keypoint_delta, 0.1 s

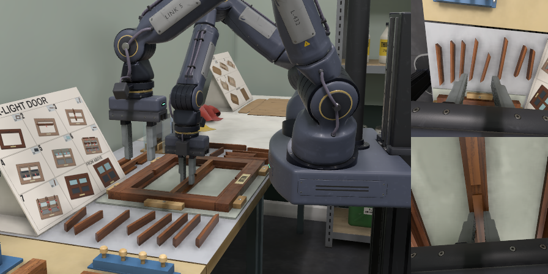R -52 432 1364, 0 100 0, 95 0 -32, 13. L -139 279 1060, 1 100 0, -95 1 31, 40. Base. Camera 460, 0 22 97, 100 1 0

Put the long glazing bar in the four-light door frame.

R500502500489499506514499498 L500500500
